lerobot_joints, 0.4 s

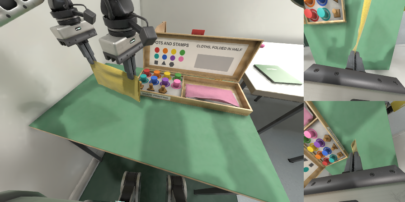R joints 123 -3 -101 78 -60 84 14, 403 92 203, 9 0 -100, -89 45 -8, 3. L joints 102 49 -80 83 -81 104 -80, 495 271 203, 5 -9 -100, -89 46 -8, 2. Torso joints 233. Base. Head 4 47. Camera 120 6 386, 68 5 -73, 7 -100 0
{"right_j1.pos": 122.7, "right_j2.pos": -3.4, "right_j3.pos": -101.3, "right_j4.pos": 78.1, "right_j5.pos": -60.5, "right_j6.pos": 84.0, "right_j7.pos": 14.2, "right_grip.pos": 2, "left_j1.pos": 102.0, "left_j2.pos": 48.9, "left_j3.pos": -80.5, "left_j4.pos": 83.5, "left_j5.pos": -81.4, "left_j6.pos": 104.1, "left_j7.pos": -80.4, "left_grip.pos": 2, "t1.pos": 233.1, "forward.pos": 0.0, "left.pos": 0.0, "turn_left.pos": 0.0, "pan.pos": 4.0, "tilt.pos": 46.9}

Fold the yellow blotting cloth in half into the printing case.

{"right_j1.pos": 122.7, "right_j2.pos": -3.2, "right_j3.pos": -101.3, "right_j4.pos": 78.3, "right_j5.pos": -60.5, "right_j6.pos": 84.0, "right_j7.pos": 14.3, "right_grip.pos": 0, "left_j1.pos": 102.0, "left_j2.pos": 49.0, "left_j3.pos": -80.5, "left_j4.pos": 83.6, "left_j5.pos": -81.4, "left_j6.pos": 104.0, "left_j7.pos": -80.3, "left_grip.pos": 0, "t1.pos": 233.1, "forward.pos": 0.0, "left.pos": 0.0, "turn_left.pos": -12.9, "pan.pos": 4.0, "tilt.pos": 46.9}
